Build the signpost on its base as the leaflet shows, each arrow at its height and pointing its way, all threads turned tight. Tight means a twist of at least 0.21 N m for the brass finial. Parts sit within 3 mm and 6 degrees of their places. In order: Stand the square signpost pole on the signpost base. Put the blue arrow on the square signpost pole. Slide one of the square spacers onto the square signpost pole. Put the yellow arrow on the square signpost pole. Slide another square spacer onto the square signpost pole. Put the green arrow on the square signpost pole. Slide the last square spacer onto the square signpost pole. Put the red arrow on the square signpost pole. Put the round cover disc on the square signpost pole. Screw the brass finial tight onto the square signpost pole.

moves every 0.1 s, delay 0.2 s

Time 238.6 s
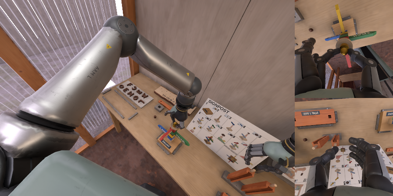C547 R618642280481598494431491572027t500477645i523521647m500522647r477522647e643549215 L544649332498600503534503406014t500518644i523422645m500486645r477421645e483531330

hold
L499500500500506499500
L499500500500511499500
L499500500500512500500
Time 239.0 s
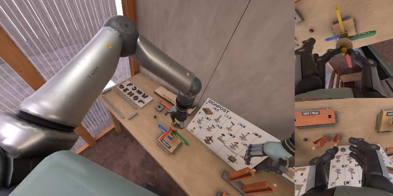C547 R618642280481598494431491572027t500477645i523521647m500522647r477522647e643549215 L544649332499600503533503406014t500518644i523422645m500486645r477421645e483531330

L499500499500511500500
L500500500500508500500
L499500500
hold
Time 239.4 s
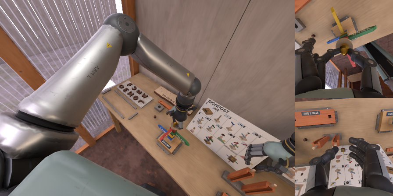C547 R618642280481598494431491572027t500477645i523521647m500522647r477522647e643549215 L544649332499600503518503402014t500518644i523422645m500486645r477421645e483530329

hold
L499500499499505499500
L499500499499510499500
L499500500500513500500t500479490r500501501
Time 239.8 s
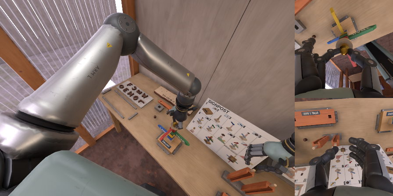C547 R618642280481598494431491572027t500477645i523521647m500522647r477522647e643549215 L544649332499600503516503401014t500518644i523422645m500486645r477421645e483530329

L500500499500512500500
L499500499500508500500
hold
hold
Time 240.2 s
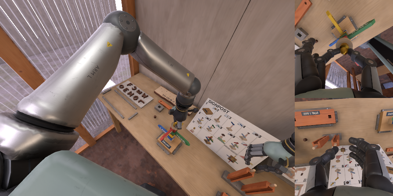C547 R618642280481598494431491572027t500477645i523521647m500522647r477522647e643549215 L544649332500600503500503400014t500518644i523422645m500486645r477422645e484529328

hold
hold
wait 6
L499500499500505500500
L499500499500510500500
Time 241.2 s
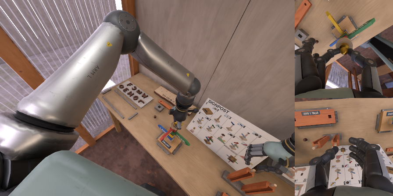C547 R618642280481598494431491572027t500477645i523521647m500522647r477522647e643549215 L544649332500600503499503400014t500517644i523422645m500486645r477422645e484529328

L499500499499512499500
L500500499499512499500
L499500499500508500500
L499500499
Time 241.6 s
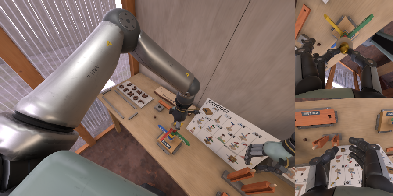C547 R618642280481598494431491572027t500477645i523521647m500522647r477522647e643549215 L544649332501600503486503401014t500517643i523422645m500486645r477422645e484528328

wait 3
Lt500484493m500522491
Lt500494498m500508498
L499500499499500500500t500501500m500499500
hold
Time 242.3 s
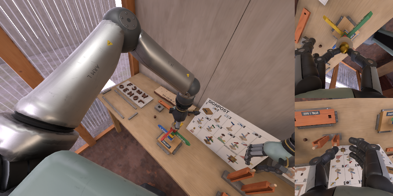C547 R618642280481598494431491572027t500477645i523521647m500522647r477522647e643549215 L544649332500600504481504402014t500517643i523422645m500486645r477422645e484527327

Lt500501500m500499500
Lt500501500m500499500
Lt500503500i500498499m500496500r500498499
Lt500507501i500491496m500492501r500491495
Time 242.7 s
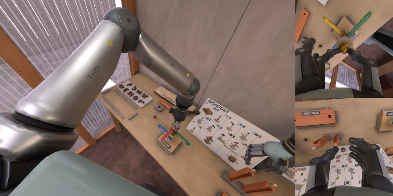C547 R618642280481598494431491572027t500477645i523521647m500522647r477522647e643549215 L544649332500600503481503402017t500519644i523422645m500484645r477422645e484527327

Lt500509501i500487493m500491501r500486492
Li500483490r500481488
Lt500503501i500484490m500497501r500485490
Li500488491r500489492
Li500493494r500493495
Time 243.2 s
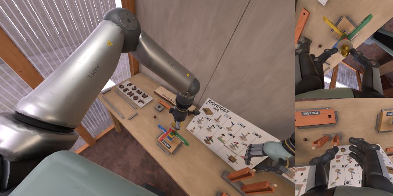C547 R618642280481598494431491572027t500477645i523521647m500522647r477522647e643549215 L544649332500600503481503402034t500527645i523408637m500475646r477407637e484527327

Lt500499500i500496497m500501500
Lr500498498
L498499500500498500500i500499499
L498500500500489500500r500498498
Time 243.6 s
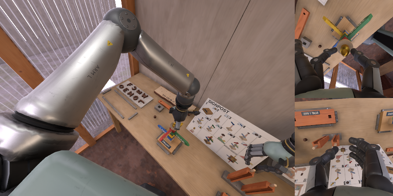C547 R618642280481598494431491572027t500477645i523521647m500522647r477522647e643549215 L544649332500600503481503402034t500527645i523399630m500475647r477398630e484527327

L498500499500477500500r500497497
L498500499500464500500i500496497
L498499499500455500500i500496496
L498500499500451500500
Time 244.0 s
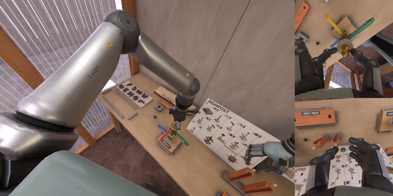C547 R618642280481598494431491572027t500477645i523521647m500522647r477522647e643549215 L544649332500600503506503400033t500526645i523401633m500475647r477400631e483530329

L498500499500450500500i500499499
L498500498500451500500
L498500499500450500500
L499500499500450501500
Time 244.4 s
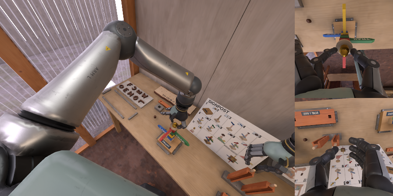C547 R618642280481598494431491572027t500477645i523521647m500522647r477522647e643549215 L544649332498600502571502430033t500526645i523397629m500475647r477400631e480537332

L498500499500452501500
L498500499501460500500
L498499499501471500500
L498499499500484500500
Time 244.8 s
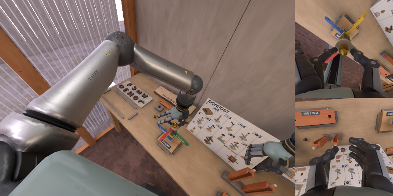C547 R618642280481598494431491572027t500477645i523521647m500522647r477522647e643549215 L544649332497600500599503487033t500526645i523397629m500475647r477400631e479542334

L499499499500494500500
hold
hold
hold
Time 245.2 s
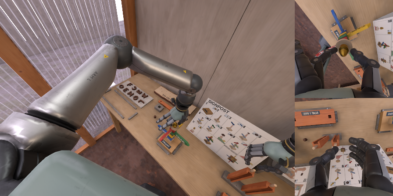C547 R618642280481598494431491572027t500477645i523521647m500522647r477522647e643549215 L544649332497600500599503516033t500526645i523397629m500475647r477400631e478544335

hold
hold
L497500499
hold
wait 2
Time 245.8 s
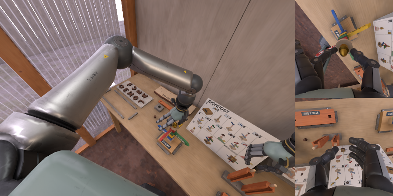C547 R618642280481598494431491572027t500477645i523521647m500522647r477522647e643549215 L543649332497600500599503516033t500526645i523397629m500475647r477400631e478544335

L497499499
L496498498t500498500m500502500r500498498
Lt500494500m500506500
Lt500491500m500509500
Lt500489500m500511500r500497497
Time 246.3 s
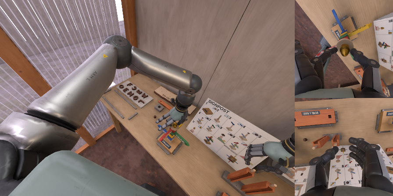C547 R618642280481598494431491572027t500477645i523521647m500522647r477522647e643549215 L543649331497600500599503516030t500525645i523397629m500477647r477400632e477544335

Lt500496498i500501501m500506497r500498498
Lt500489495i500505504m500519491r500500499
Lt500486493i500506505m500523488r500503502
Lt500491496i500506505m500513495r500503502
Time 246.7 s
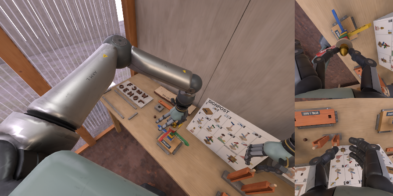C547 R618642280481598494431491572027t500477645i523521647m500522647r477522647e643549215 L543649331497600500599503516020t500520645i523399630m500483646r477402633e477544335

Lt500490497i500506505m500512496r500501501
Lt500490497i500506505m500513496
Lt500489496m500515495
Lt500488496i500502501m500516494r500499499
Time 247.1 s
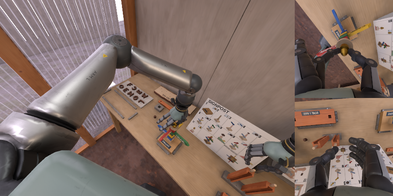C547 R618642280481598494431491572027t500477645i523521647m500522647r477522647e643549215 L543648331497600500599503516016t500519644i523405635m500485645r477408638e477544335

Lt500487495i500499499m500517493
L498501499500501500500t500486495i500499499m500518493e504498498
L498501499500506500500t500485494m500519492r500502502
L498501500500511500500m500520491r500504503
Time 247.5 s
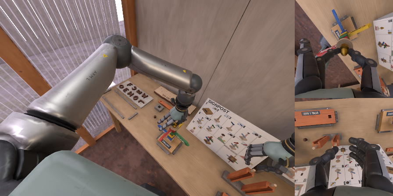C547 R618642280481598494431491572027t500477645i523521647m500522647r477522647e643549215 L543648331497600500599503516016t500519644i523410639m500485645r477406637e477544335

L498501500500514500500t500484493i500498498m500522490
L498501499500513500500
L498501499500509500500t500482492i500498499m500524489r500501500
hold
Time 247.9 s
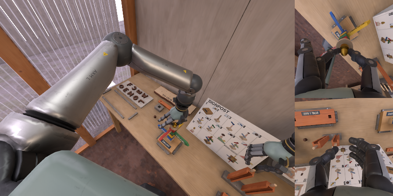C547 R618641280481598494431491572027t500477645i523521647m500522647r477522647e643549215 L543648332497600501600503500015t500518644i523411640m500485645r477410639e478542335

Lt500481492i500497498m500526488r500501501
Lt500480491i500498499m500527487r500505503
hold
Lt500479491i500500499m500528486r500502501
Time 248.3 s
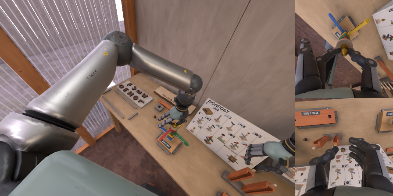C547 R618641280481598494431491572027t500477645i523521647m500522647r477522647e643549215 L543648332497600501600503496015t500518644i523411640m500486645r477411640e478541334

Li500501500r500502501
Li500502501r500503501
Li500506504
hold
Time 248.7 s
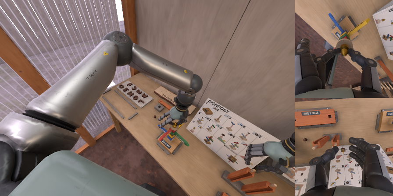C547 R618641280481598494431491572027t500477645i523521647m500522647r477522647e643549215 L543648332497600501600503496015t500518644i523411640m500486645r477416642e478541334

Li500505503r500504502
L498501498500502499500i500501500r500504502
L498501498500506499500
L498501499500511500500t500479490i500501500
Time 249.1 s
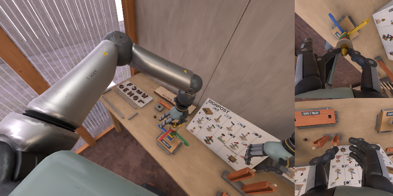C547 R618641280481598494431491572027t500477645i523521647m500522647r477522647e643549215 L543648332497600501600503495015t500518644i523417643m500486645r477420644e478541335

L498501499500513500500i500503501
L498501498500511500500
L498501499500507500500i500504502
hold
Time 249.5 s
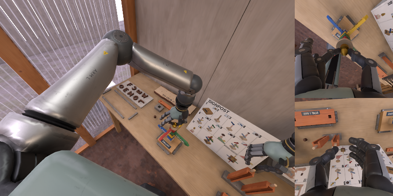C547 R618641280481598494431491572027t500477645i523521647m500522647r477522647e643549215 L543648332497600501598503482015t500518644i523419644m500486645r477422645e478540334

hold
L498501499
hold
L498501499500502499500
L498501499500506499500
L499501499500510500500
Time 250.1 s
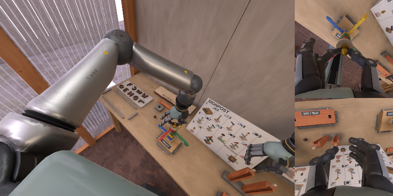C547 R618641280481598494431491572027t500477645i523521647m500522647r477522647e643549215 L543648332497600501598503479015t500518644i523422645m500486645r477422645e478540334

L499501499500513500500
L499501499500513499500
L498501499500509499500
hold
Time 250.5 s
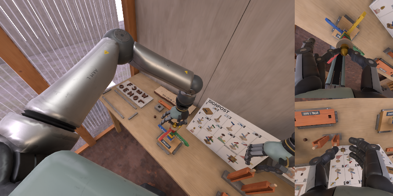C547 R618641280481598494431491572027t500477645i523521647m500522647r477522647e643549215 L543648332497600501595503469015t500518644i523422645m500486645r477422645e479539334

hold
L498501499500494500500
L498501499500488500500
L498501499500486499500
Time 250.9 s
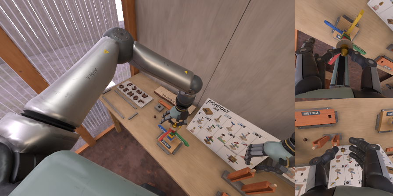C547 R618641280481598494431491572027t500477645i523521647m500522647r477522647e643549215 L543648332497600501593503462015t500518644i523422645m500486645r477422645e479539333

L498501499500487499500t500484493m500522491
L498501498500492499500t500494498m500508497
Lt500501500m500500501
Lm500499500
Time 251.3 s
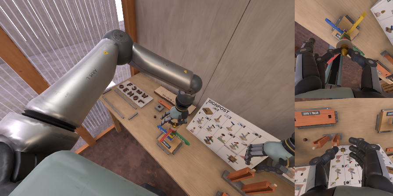C547 R618641280481598494431491572027t500477645i523521647m500522647r477522647e643549215 L543648332497600501598503480015t500518644i523422645m500486645r477422645e478540334

Lt500501500m500499500
Lm500499500
Lt500503500m500497500
Lt500507500i500492496m500491501r500492496
Lt500509501i500486492m500489502r500486492
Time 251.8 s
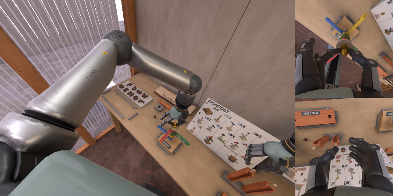C547 R618641280481598494431491572027t500477645i523521647m500522647r477522647e643549215 L543648332498600501598502483019t500520644i523422645m500484645r477422645e478541334

Lt500509501i500483489r500484491
Lt500505501i500484489m500496501r500487491
Lt500501500i500488491r500488491
L499499500t500499500i500492494r500495495
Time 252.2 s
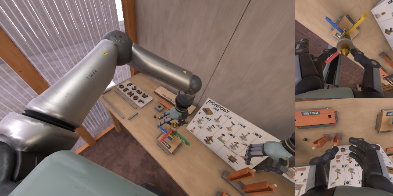C547 R618641280481598494431491572027t500477645i523521647m500522647r477522647e643549215 L543649331498600501598502483037t500528645i523408637m500474647r477408637e478541334

Lr500497497
Lr500496496
Lr500496496
Lr500495496
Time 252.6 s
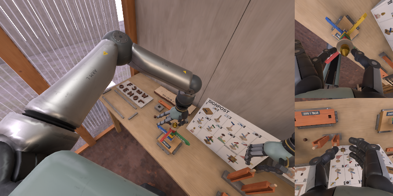C547 R618641280481598494431491572027t500477645i523521647m500522647r477522647e643549215 L543649332498600501599502483037t500528645i523398630m500474647r477404635e478541334

L498498499
L498490499
L498481499r500496496
L493475498r500497497
L485472496t500502500m500498500
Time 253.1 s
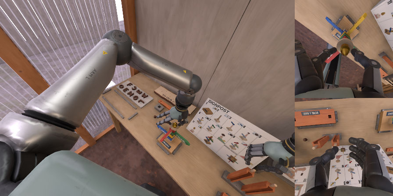C547 R618641280481598494431491572027t500477645i523521647m500522647r477522647e643549215 L543647331498600501598502483037t500528645i523398630m500474647r477401632e478540334

L476469496499500500500t500505500m500495500
L470469495t500509500m500491500r500497498
L468471495t500511500m500489500
L467473494t500512500m500488500r500496497e470480498
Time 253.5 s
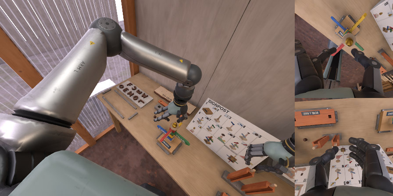C547 R618641280481598494431491572027t500477645i523521647m500522647r477522647e643549215 L537635331498600501598502483040t500529645i523398630m500472647r477401632e470532335

L471476494t500513500m500488500r500498498
L475480495t500512500m500489500
L480485497
L484488498r500498498
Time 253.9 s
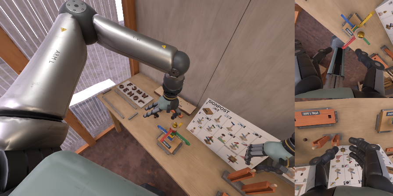C547 R618641280481598494431491572027t500477645i523521647m500522647r477522647e644549215 L524624329498600501598502483064t500541645i523398630m500459647r477397629e456524334

L491493498r500497497
L496497499
hold
hold
